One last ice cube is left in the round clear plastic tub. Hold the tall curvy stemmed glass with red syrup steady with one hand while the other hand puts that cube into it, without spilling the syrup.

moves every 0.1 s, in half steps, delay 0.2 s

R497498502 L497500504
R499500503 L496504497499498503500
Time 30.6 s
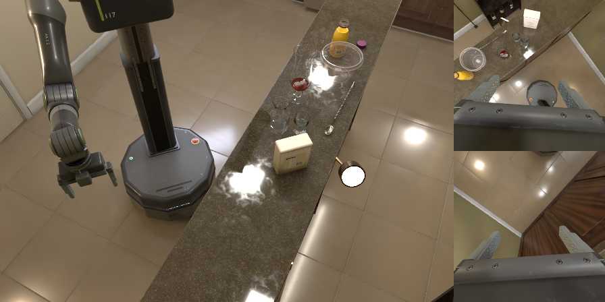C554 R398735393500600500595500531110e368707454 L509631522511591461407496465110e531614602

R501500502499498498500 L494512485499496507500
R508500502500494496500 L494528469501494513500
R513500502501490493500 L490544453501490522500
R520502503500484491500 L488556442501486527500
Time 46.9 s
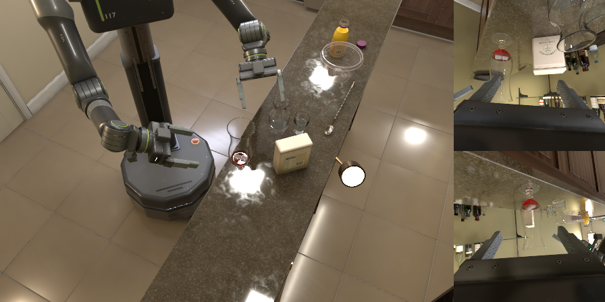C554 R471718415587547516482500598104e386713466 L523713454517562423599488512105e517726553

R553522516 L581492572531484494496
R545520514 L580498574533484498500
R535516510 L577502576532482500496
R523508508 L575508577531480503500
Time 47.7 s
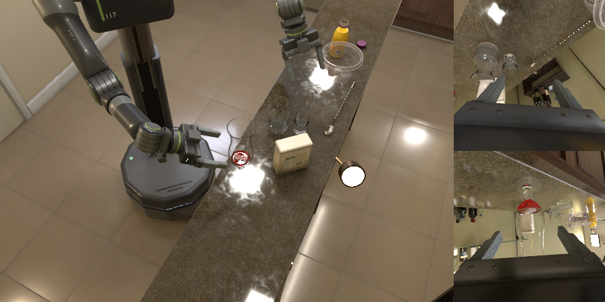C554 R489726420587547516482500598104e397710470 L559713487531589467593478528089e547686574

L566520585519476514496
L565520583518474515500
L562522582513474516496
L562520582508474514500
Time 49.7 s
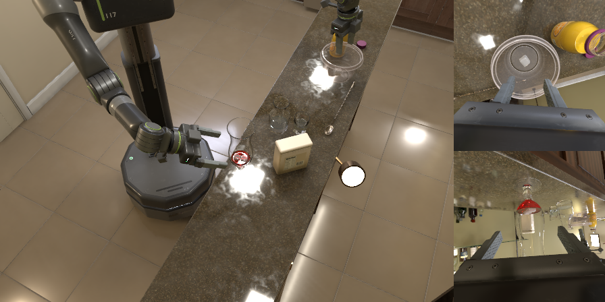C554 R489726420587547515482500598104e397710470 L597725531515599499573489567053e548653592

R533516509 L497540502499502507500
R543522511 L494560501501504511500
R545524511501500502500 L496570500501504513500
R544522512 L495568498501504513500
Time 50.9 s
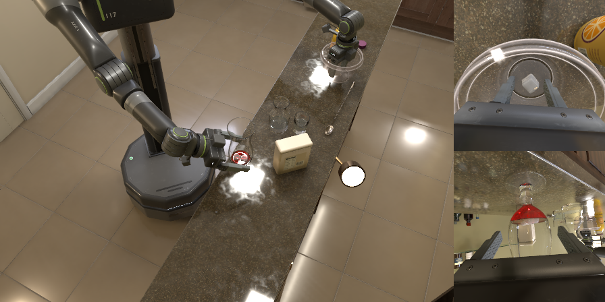C554 R506735423587547516482500598104e408697468 L596755531500600500577500564053e545687583

hold
R494496506500500500497 L497498502500500500497
hold
hold
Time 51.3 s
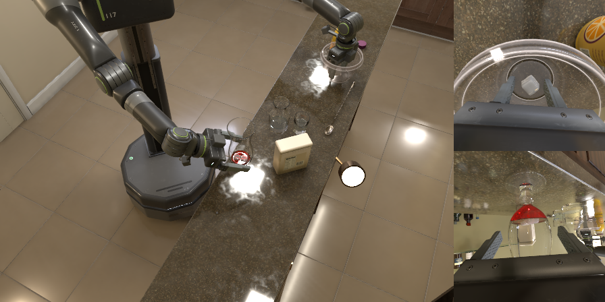C554 R506735423587547516482500598104e408697468 L596756531500600500577500564053e544688583

hold
R495496503500500500497
L497498502498500501497
R495496503499500498497
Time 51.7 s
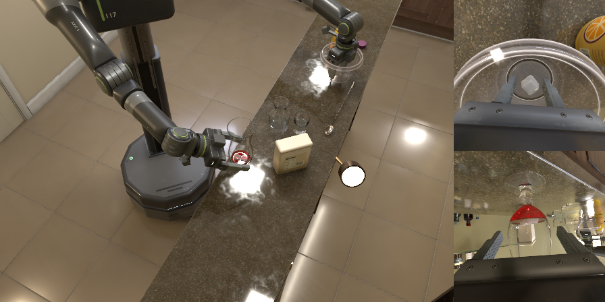C554 R506735423587547516482499598098e408697468 L596756531500600500577500564050e544688583

L497498502499500498497
R494498506500500500497
L497498502500500500497
R494496506500500500497
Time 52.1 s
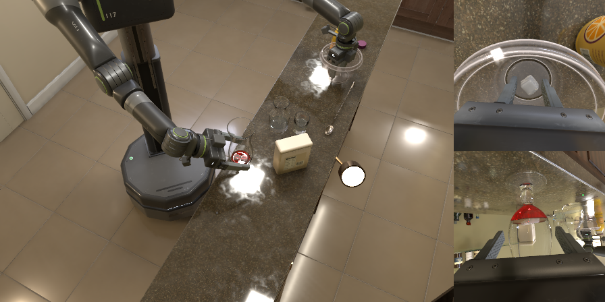C554 R506735423587547516482500598092e408697468 L596756531500600500577500564044e544688583

L497498502500500500497
R496496505500500500497
L497498502500500500497
R496496505500500500497
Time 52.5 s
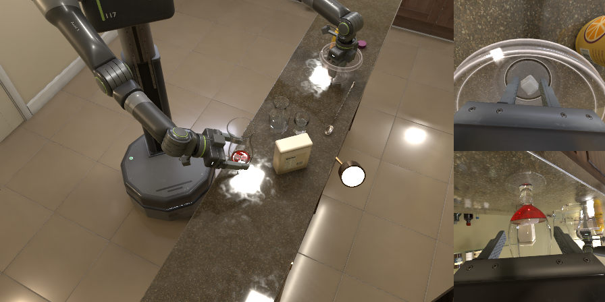C554 R505735423587547516482500598086e408698468 L596756531500600500577500564038e544688583

L497498502500500500497
R494496506500500500497
L497498502500500500497
R496496505499500498497
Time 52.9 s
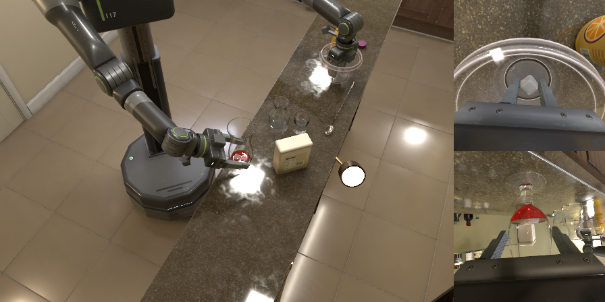C554 R506735423587547516482500598080e408697468 L596756531500600500577500564033e544688583

hold
R494496506500500500497 L497498502498500501497
hold
R495498503500500500497
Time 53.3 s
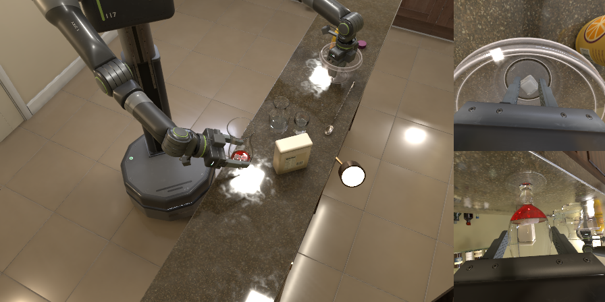C554 R506735423587547516482500598074e408697468 L596756531500600500577500564033e544688583

hold
hold
hold
R496498505500500500497 L498486501
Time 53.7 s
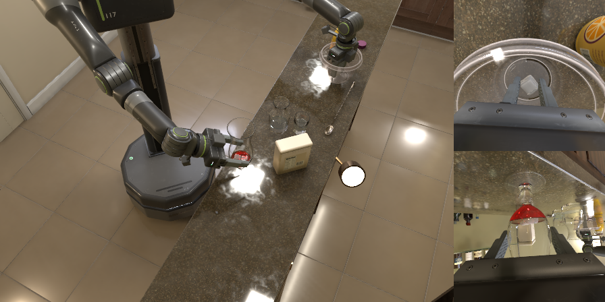C554 R505735423587547516482500598073e408697468 L596756531499600500577501564033e544688583

L500468500501500497500
L500440500500500496500
L499416503498500492500
L499400503497500486500
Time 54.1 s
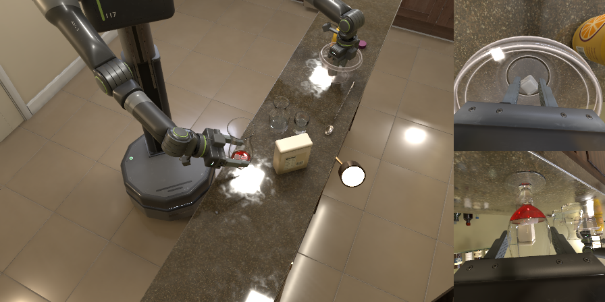C554 R506735423587547516482500598073e408697468 L596751531501600500577500564033e545686584

L497396499495502482500
L482408480490506487500
L466424455485510494500
L450458431481516504500
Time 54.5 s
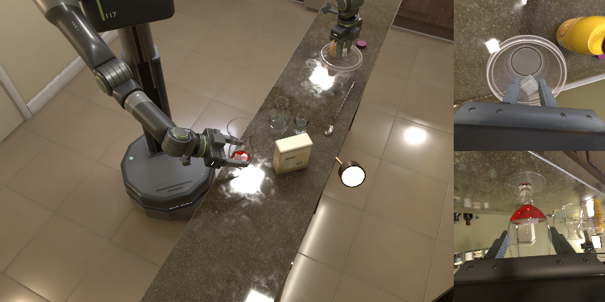C554 R506735423587547516482500598073e408697467 L596730530511599497577493563033e548664591

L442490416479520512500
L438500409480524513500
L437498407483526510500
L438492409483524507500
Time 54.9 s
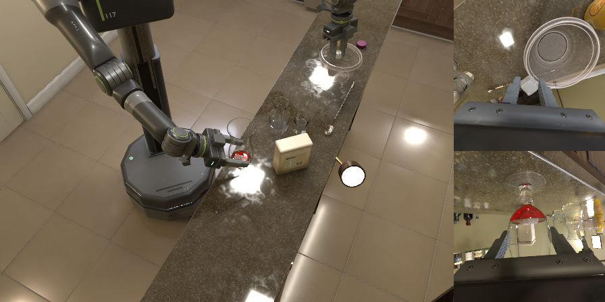C554 R506735423587547516482500598073e408697468 L584723511504598480586507551033e549663588

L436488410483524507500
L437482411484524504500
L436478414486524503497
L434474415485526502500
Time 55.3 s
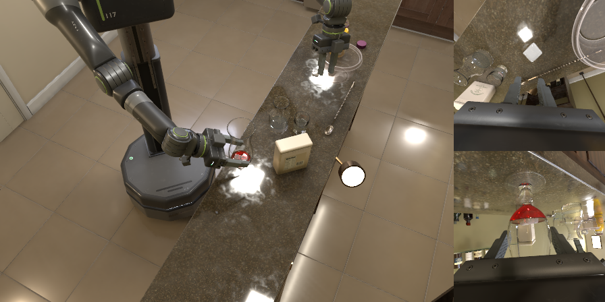C554 R506735423587547516482500598073e408697468 L572721492496595469593515535030e549676580

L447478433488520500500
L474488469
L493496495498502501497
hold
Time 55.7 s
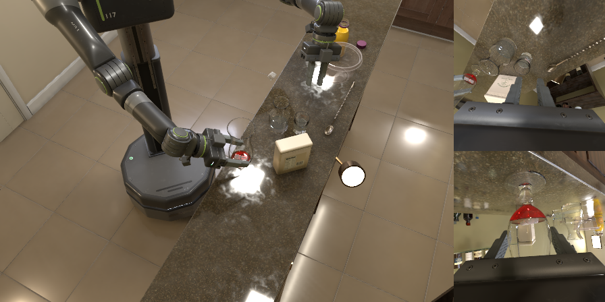C554 R506735423587547516482500598073e408697468 L560717476490592462597518518027e547687565

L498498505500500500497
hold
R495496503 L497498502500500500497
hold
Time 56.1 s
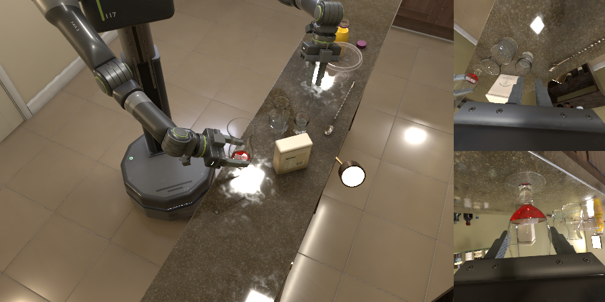C554 R506735423587547516482500598073e408697468 L561717476489592462597519517021e547688565

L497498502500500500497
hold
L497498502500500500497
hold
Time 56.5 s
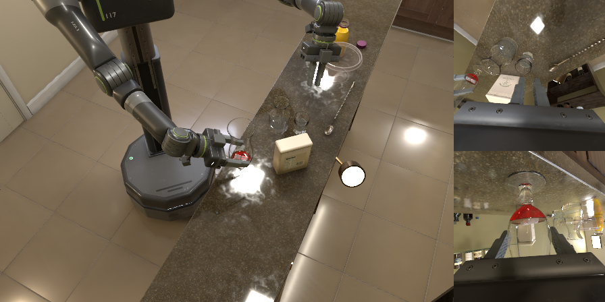C554 R506735423587547516482499598073e408697468 L560717476489592462597519517015e547688565

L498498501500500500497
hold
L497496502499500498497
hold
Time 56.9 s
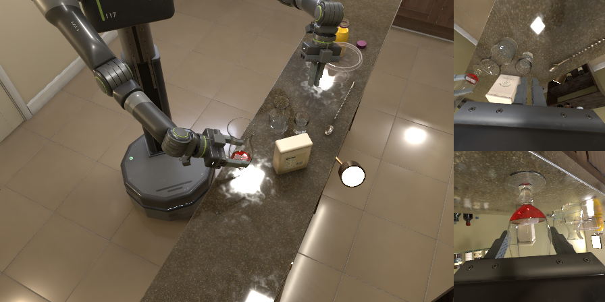C554 R506735423587547516482499598073e408697467 L561717476489592463597519517008e547688564

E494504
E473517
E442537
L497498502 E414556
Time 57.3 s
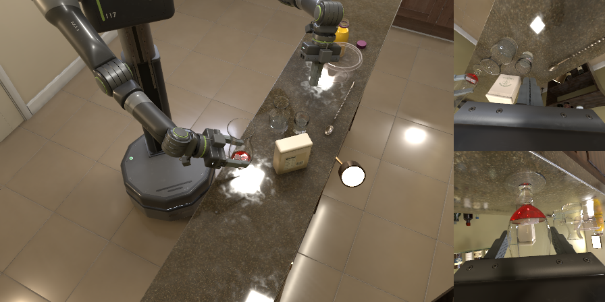C554 R506735423587547516482500598073e408697467 L561717476489592462597518517000e547688565

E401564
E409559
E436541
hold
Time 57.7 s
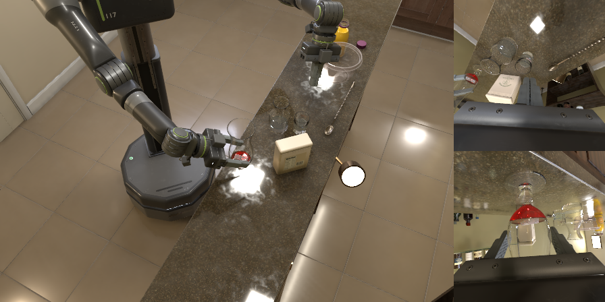C554 R506735423587547516482500598073e408697468 L561717476489592462597518517000e547688565

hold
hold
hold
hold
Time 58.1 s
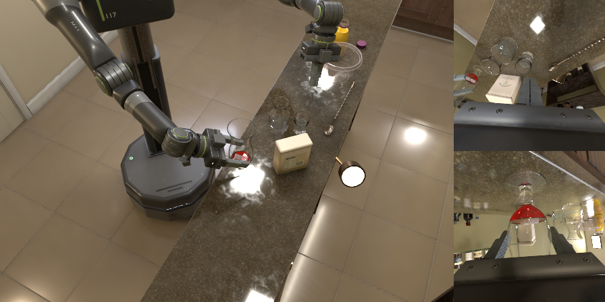C554 R506735423587547516482500598073e408697468 L561717476489592462597518517000e547688565

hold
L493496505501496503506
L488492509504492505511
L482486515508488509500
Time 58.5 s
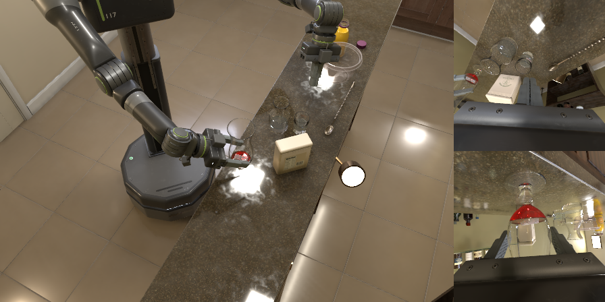C554 R506735423587547516482500598073e408697468 L560717476489592462596519519000e547687565

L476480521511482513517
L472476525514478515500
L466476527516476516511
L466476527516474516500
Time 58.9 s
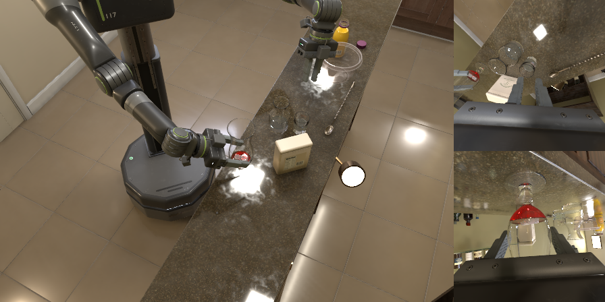C554 R506735423587547516482500598073e408697468 L556713480485594468591526533021e548685566

L466474527515474518510
L466474527515474518500
L467474529515476518510
L465476528515476518500
